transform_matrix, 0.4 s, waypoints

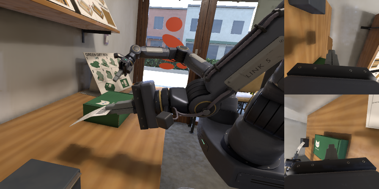R 631 -139 962, 28 69 -67, 20 -72 -66, 0. L 488 285 972, 96 -2 -28, 28 0 96, 0. Base. Camera 355 634 1125, 15 -95 -28, -98 -18 9
right matrix: 0.938 0.197 0.284 0.631 -0.058 -0.721 0.690 -0.139 0.341 -0.664 -0.665 0.962; gripper: 0.000
left matrix: 0.016 0.277 0.961 0.488 1.000 0.001 -0.017 0.285 -0.006 0.961 -0.277 0.972; gripper: 0.000
base: 0.000 0.000 0.000

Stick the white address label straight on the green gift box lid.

right matrix: 0.938 0.198 0.285 0.631 -0.058 -0.720 0.692 -0.139 0.342 -0.665 -0.664 0.962
left matrix: 0.036 0.310 0.950 0.518 0.999 -0.009 -0.035 0.137 -0.002 0.951 -0.310 0.972
